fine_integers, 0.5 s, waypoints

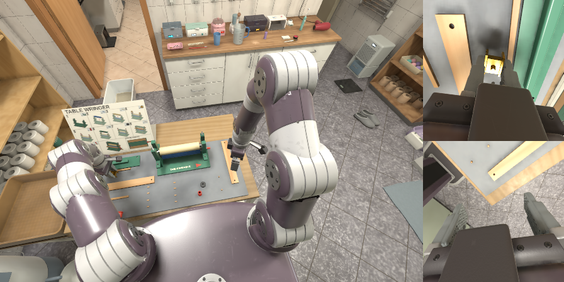R 354 -185 1129, -1 0 -100, 89 -45 0, 94. L 492 442 914, 0 0 -100, 98 -18 0, 29. Base. Camera 14 -10 1808, 55 -10 -83, -18 -98 0
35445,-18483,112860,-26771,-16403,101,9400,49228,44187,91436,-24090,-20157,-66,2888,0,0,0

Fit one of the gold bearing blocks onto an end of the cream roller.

35373,-18583,112872,-26769,-16401,83,9400,47263,31929,105379,-27465,-15167,13,1897,7,-9,-1
